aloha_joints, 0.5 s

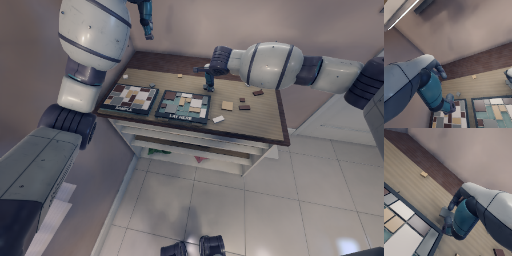R joints 98 46 -89 98 41 -65 72, 816 -203 61, 0 -1 -100, 99 -14 0, 10, tips 24 35 134, 26 77 135, 9 54 80. L joints 85 13 -32 95 23 -107 34, 838 48 336, 0 0 -100, -100 0 0, 33, tips 23 -22 138, 24 -95 140, 9 -54 93. Torso joints 452. Base. Camera 200 -11 615, 54 -9 -84, -16 -99 0
[1.485, 0.220, -0.552, 1.663, 0.399, -1.871, 0.590, 0.27, 0.023, -0.022, 0.138, 0.024, -0.095, 0.140, 0.009, -0.054, 0.093, 1.718, 0.804, -1.554, 1.709, 0.710, -1.140, 1.256, 0.08, 0.024, 0.035, 0.134, 0.026, 0.077, 0.135, 0.009, 0.054, 0.080, 0.452, 0.000, 0.000, 0.000]

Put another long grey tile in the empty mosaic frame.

[1.484, 0.220, -0.553, 1.663, 0.398, -1.870, 0.590, 0.28, 0.023, -0.022, 0.138, 0.024, -0.094, 0.140, 0.009, -0.054, 0.093, 1.676, 0.771, -1.563, 1.957, 0.607, -1.423, 1.565, 0.00, 0.025, 0.043, 0.130, 0.028, 0.070, 0.132, 0.009, 0.055, 0.079, 0.452, 0.000, 0.000, 0.000]
